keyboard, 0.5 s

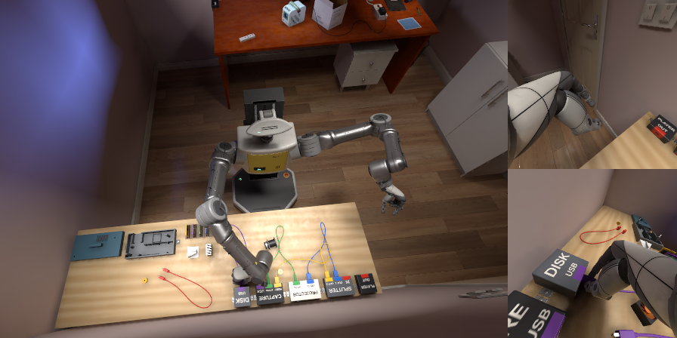R -106 1304 16, -3 95 -30, -99 -6 -9, 2, tips 17 39 134, 17 65 135, 7 49 68, -11 47 60. L 604 1093 315, -11 82 -56, -98 0 18, 16, tips 15 -28 134, 16 -74 136, 7 -47 80, -11 -43 71. Base. Camera 1335, -3 89 45, 100 3 0

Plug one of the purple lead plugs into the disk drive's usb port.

R> d1 f2 s6 x2 thumb -2 2 -2 L> x1
